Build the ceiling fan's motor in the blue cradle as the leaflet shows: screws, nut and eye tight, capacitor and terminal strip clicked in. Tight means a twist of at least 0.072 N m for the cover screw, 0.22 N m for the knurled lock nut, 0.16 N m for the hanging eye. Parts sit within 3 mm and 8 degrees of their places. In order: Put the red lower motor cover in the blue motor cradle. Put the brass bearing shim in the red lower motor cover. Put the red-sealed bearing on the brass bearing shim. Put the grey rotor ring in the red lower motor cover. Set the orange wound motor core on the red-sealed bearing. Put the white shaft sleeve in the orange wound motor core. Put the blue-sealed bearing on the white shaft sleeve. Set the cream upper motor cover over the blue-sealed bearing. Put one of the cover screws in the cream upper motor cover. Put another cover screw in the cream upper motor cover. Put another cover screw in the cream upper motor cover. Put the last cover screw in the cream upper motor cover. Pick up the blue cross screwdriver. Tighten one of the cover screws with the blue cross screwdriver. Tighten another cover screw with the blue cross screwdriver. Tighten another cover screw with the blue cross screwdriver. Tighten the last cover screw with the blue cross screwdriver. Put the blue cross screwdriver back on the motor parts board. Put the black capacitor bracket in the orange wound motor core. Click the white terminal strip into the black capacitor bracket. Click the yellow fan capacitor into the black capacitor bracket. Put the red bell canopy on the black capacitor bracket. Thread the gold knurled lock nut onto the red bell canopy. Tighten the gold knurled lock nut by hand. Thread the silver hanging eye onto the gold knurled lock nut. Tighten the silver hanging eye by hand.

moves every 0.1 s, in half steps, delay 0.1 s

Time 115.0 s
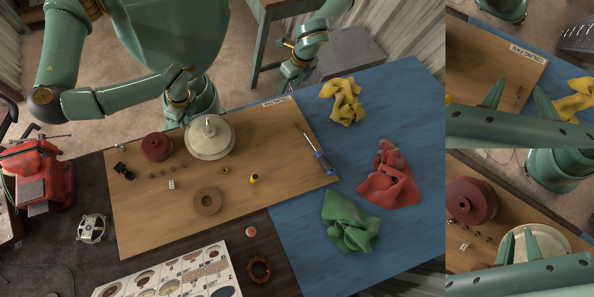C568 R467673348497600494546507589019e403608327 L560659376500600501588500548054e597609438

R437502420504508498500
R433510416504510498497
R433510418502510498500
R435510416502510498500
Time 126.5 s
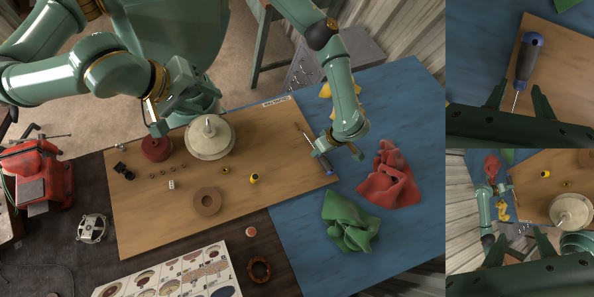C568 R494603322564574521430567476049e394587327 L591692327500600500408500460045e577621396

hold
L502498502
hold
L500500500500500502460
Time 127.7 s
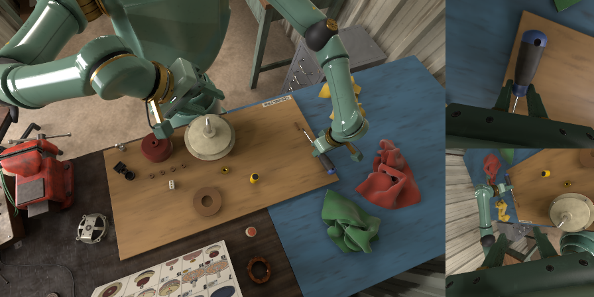C568 R496605322563574521430567476049e396588327 L590691327500600500408500462026e578621397

R520524509e512504498 L420428507470556513500e546482564
R520522509 L410432505470560515500
R520524507 L406434503469562517500
R520526507500502500500 L404434505469562517500
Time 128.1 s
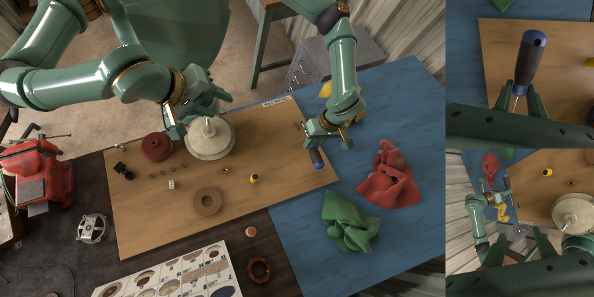C568 R501610324563574521430567476049e398590326 L575676328489598483401488498026e587617409

R520524509 L406432507468562515500
R520522509 L404432509468562515500
R520522507 L404432507468562515500
R518520507 L404432509468562515500
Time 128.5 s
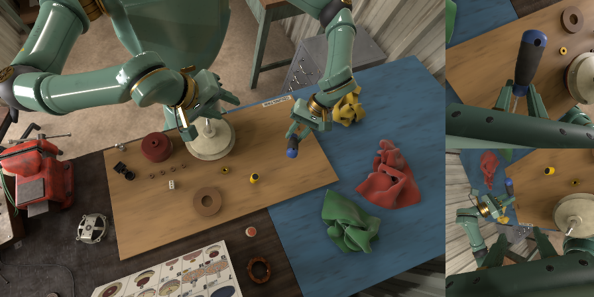C568 R505616325563574521429567476049e402593326 L556662329468590471412483545026e590617416

R510512506 L404432509466564515500
L406432511468562515500
L412436511470558515500
L424444511474550513500
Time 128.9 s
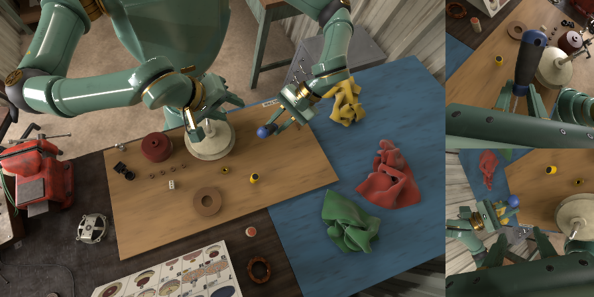C568 R508619326563574521429567476049e404594326 L536648332445579471443490581026e589619415

L446460508482536511500
L468476505488522506500
L486490502
L494496502
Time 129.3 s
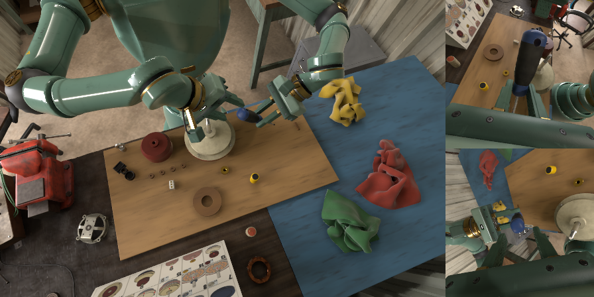C568 R508619326564574521429567477049e404594326 L524640333433571478468499595026e587620411

hold
hold
R512512506
R524528509
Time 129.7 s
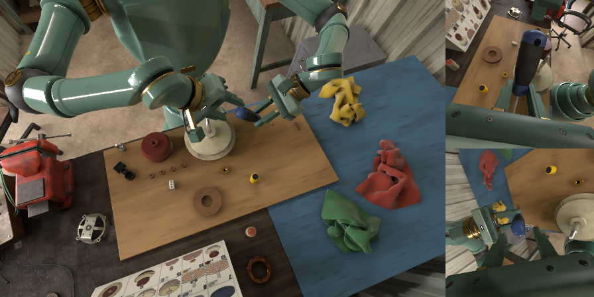C568 R508619326564574521429567477049e404594326 L524639333433570478468500595026e587620410

R534538513498500502500
R536540513
R537542515
R537540515498502500500
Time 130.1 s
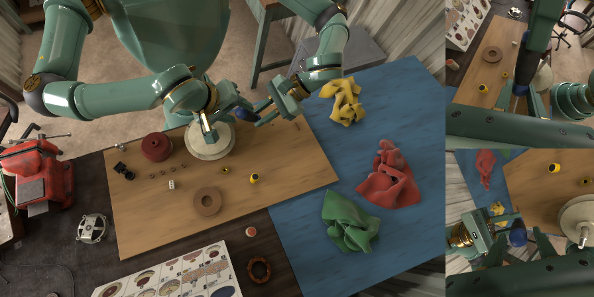C568 R515627329563575520429566476049e410598326 L524639333433570478468499595026e587620410

R530534511
R524526509 L500498502
R514514506
R504506504498500500460
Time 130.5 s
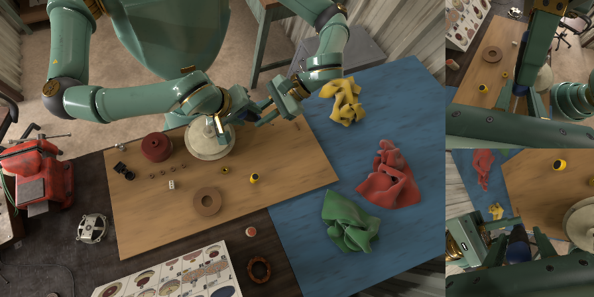C568 R521634331562576519428565476049e416602327 L524639333433570478468499595026e587620410

R500500502498500500460
R498498502500500500460
R498498500500500500490
R500498500500500500490
R500498500500500500490
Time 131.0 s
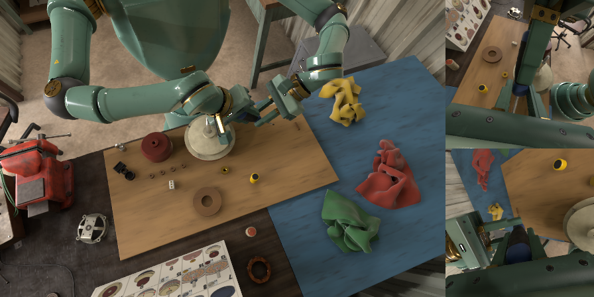C568 R522635331562576519428565475029e416602327 L524639333433570478468499595026e587620410

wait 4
L498500502500500500519
hold
hold
L500498500
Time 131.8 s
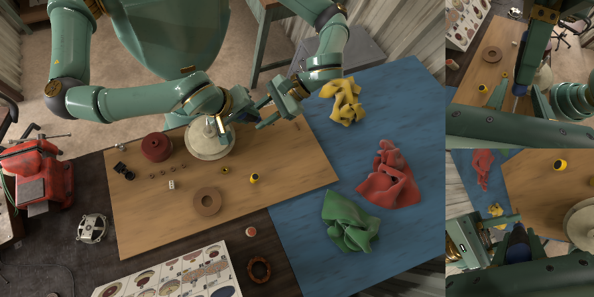C568 R522635331562576519428565476029e416602327 L524640333432570478468499595045e587620410

L508490504
L520478507
L536460513
L553442520
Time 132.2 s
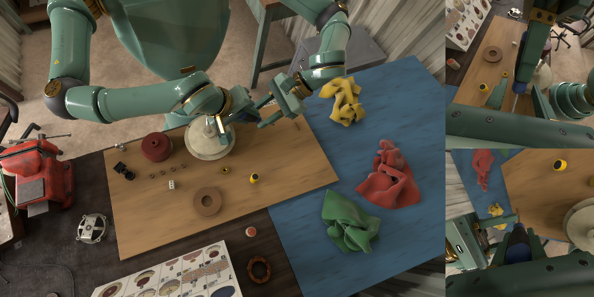C568 R522635331562576519428565476029e416602327 L526638334432570478468499595045e587619411

R496500502496494502500 L563430524
R490504502490486508500 L567428526
R484508503485472517500 L567428524500502500500
R478512503477458525500 L565432524
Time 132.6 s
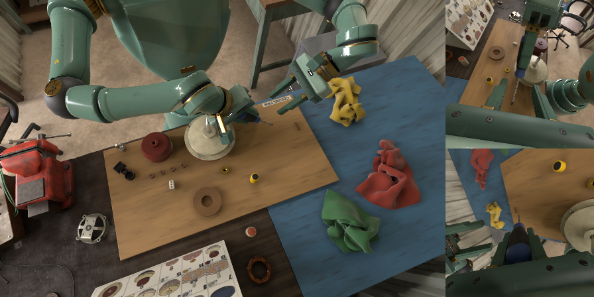C568 R521635331559578519428562470029e417601327 L538624338433570478468499595045e592611416

R474514503471450529500e542462507 L555444520
R472516503467446531500e546458510 L539460515
R470516499467444533500 L520476507
R472514497467444533500 L508488504
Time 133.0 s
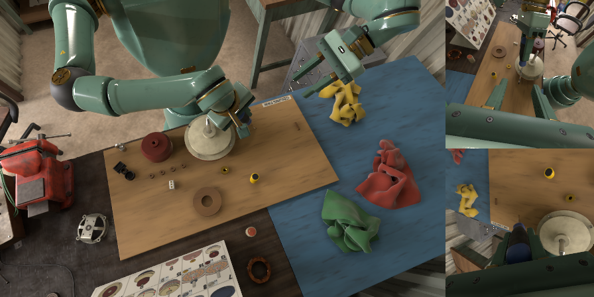C568 R516638332535591520434539436029e425595328 L550613342432570478469499595045e594605419

R474514497467446533500
R478514495467446533500
R482520497475458525500
R486530498486480512500
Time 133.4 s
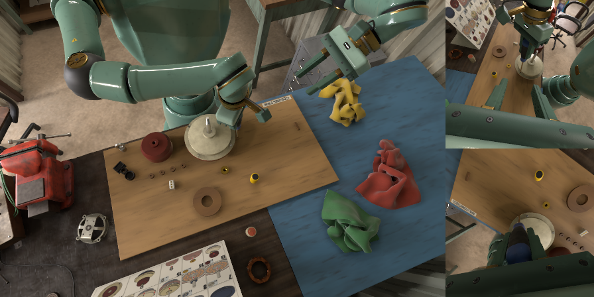C568 R510642331506600506460508408029e435589332 L551611342432570478469499595045e594604420

R490530502
R494516500500500500500
hold
hold
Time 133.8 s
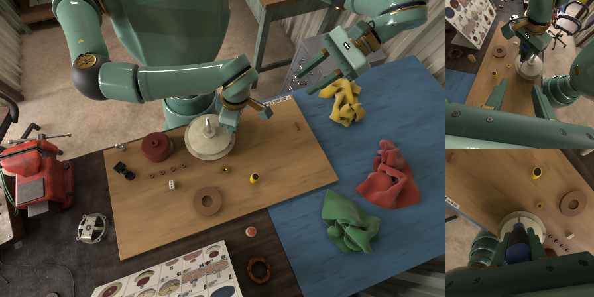C568 R508647331501600500469501405029e436591332 L551611342432570478469499595045e594604420

hold
R500500498
R500502494500496500500
R500504496500476500500
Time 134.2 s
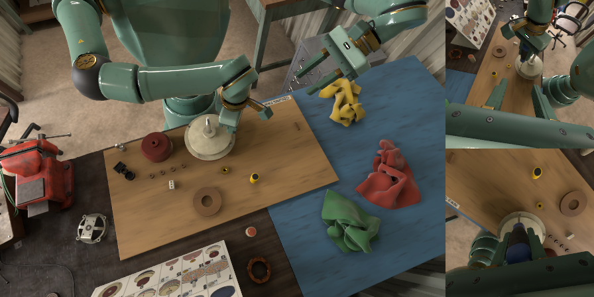C568 R508647330501600500469501405029e436592332 L551611342432570478469499595045e594604420

R502506498500454500500
R502508504498444500500
R502508502500446500500
R500508500500466498500
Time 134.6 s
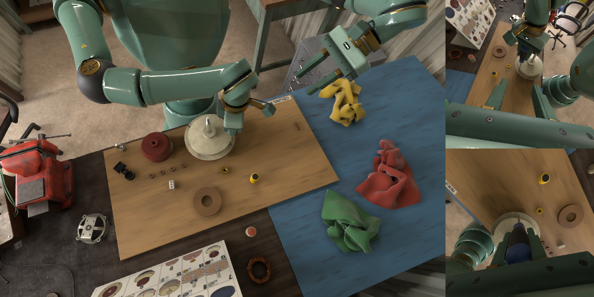C568 R509648330500600500496500400029e437595332 L551611342432570478469499595045e594604420

R500510500500494498500
R498510500500542498500
R498510500500586500500
R498510502500606500500
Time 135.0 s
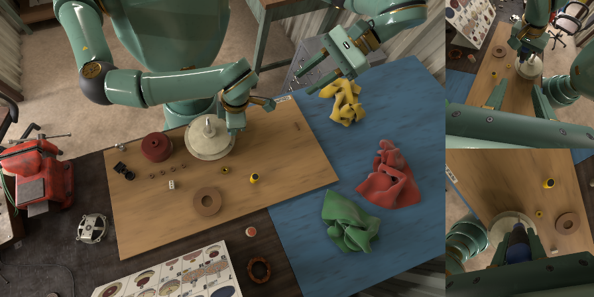C568 R509649330500600500499500400029e437596332 L551611342432570478469499595045e594604420

R498508502500612500500
R494508502500612498500
R494508500502612498500
R496508500502610500500
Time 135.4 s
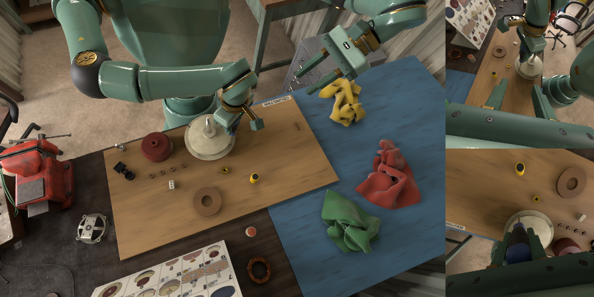C568 R508649330500600500429500429029e436590332 L551611342432570478469499595045e594604420

R500508504500612502500
R498508504500612502500
R496508504500612500500
R498508504500612500500
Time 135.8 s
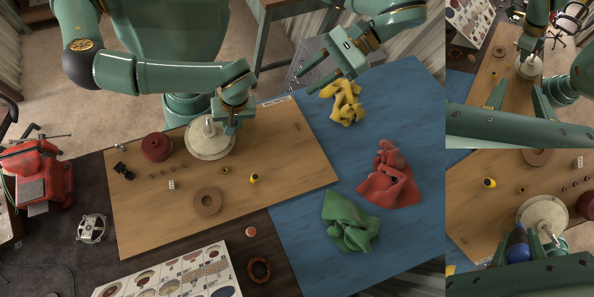C568 R508649330500600500400500501029e436583333 L551611342432570478469499595045e594604420

R500508502502614502500
R500508502502612502500 L500500500
R498508504500612500500
R498508504500612500500
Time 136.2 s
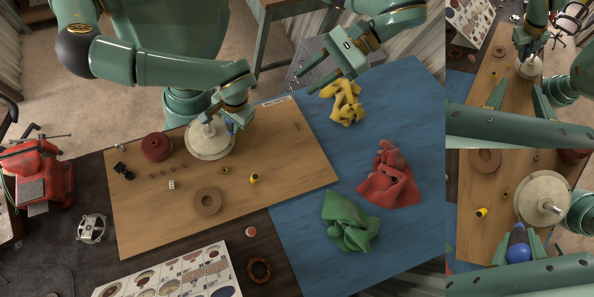C568 R508649331501600501431500572029e437577335 L551611342432570478469499595045e594604420

R502508504500610502500
R500508502502612502500
R502508502500612502500
R500508502500612500500
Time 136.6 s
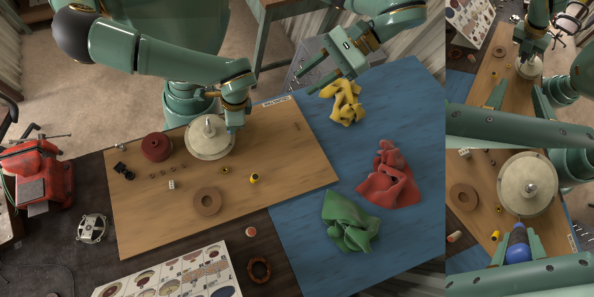C568 R508648331501600500514500599029e441568340 L551611342432570478469499595045e594604420

R502508500500612502500
R498508498502612500500
R500508500500612500500
R500506498500612502500
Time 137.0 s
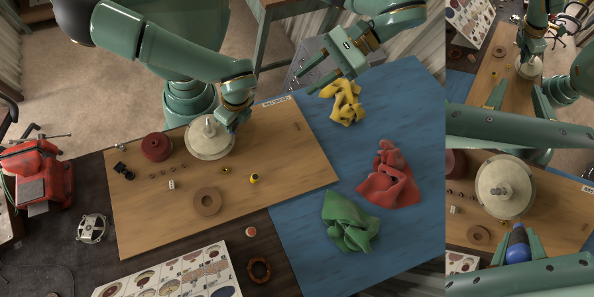C568 R509648331501600500574499568029e443564343 L551611342432570478469499595045e594604420

R500506498500612502500
R500506496500612502500
R496506496500612500500
R496506498498610500500
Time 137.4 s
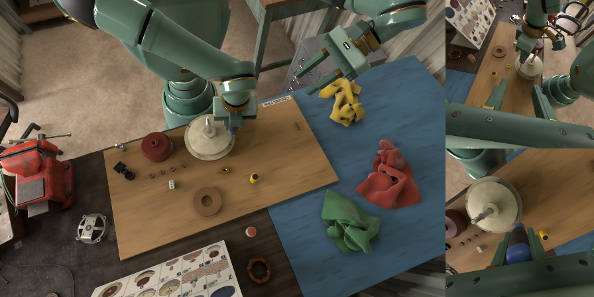C568 R510648331501600501600499494029e447560348 L551611342432570478469499595045e594604420

R498506498498612502500
R496506496500612502500
R498504496500604502500
R498504496500568502500
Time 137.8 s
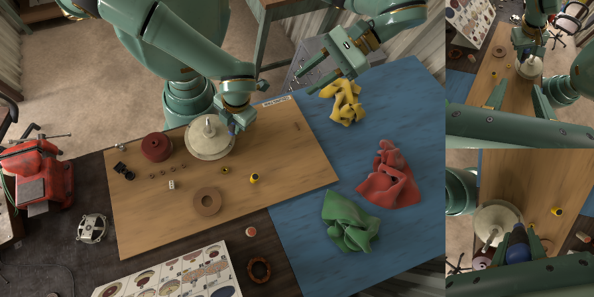C568 R509648330501600501566500425029e449558351 L551611342432570478469499595045e594604420

hold
R496504500498506500500
hold
hold
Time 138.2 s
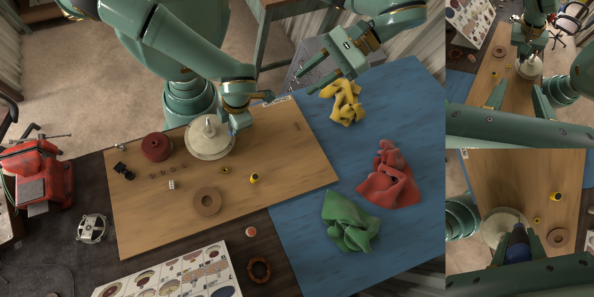C568 R509648330501600501541500409029e448558351 L551611342432570478469499595045e594604420

R500492500
R500484500500494502500e488502490
R496486502500450500500e469528457
R498494506500404500500e456558435
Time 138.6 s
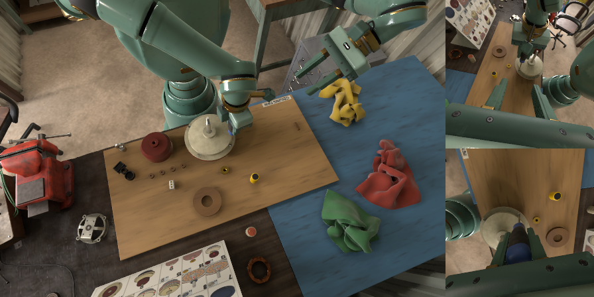C568 R509647330500600500543500410029e448558350 L551611342432570478469499595045e594604420

R502498502500382500500
R502498500500380500500
R500498506500378500500
R500498506500378500500
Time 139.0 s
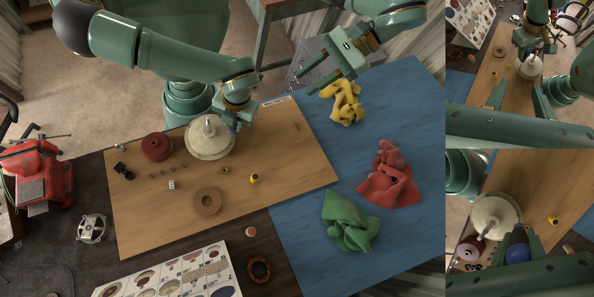C568 R509646330500600500594500466029e441569339 L551611342432570478469499595045e594604420

R498500504500378500500
R496500504500378500500
R496498504500378500500
R496498502500378500500
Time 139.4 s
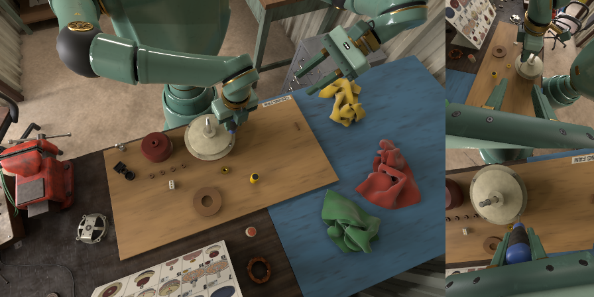C568 R509646331501600500585499552029e438578335 L551611342432570478469499595045e594604420

R496500502500378500500
R496500502498378500500
R496498500498376500500
R496498500498378500500
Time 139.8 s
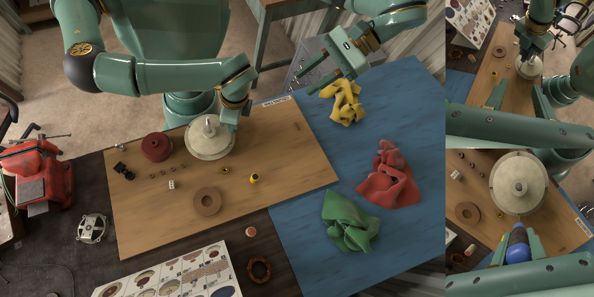C568 R508646331501600500513500599029e436587332 L551611342432570478469499595045e594604420

R498500498500376500500
R498500496500378500500
R498498498498378500500
R500498498498376500500
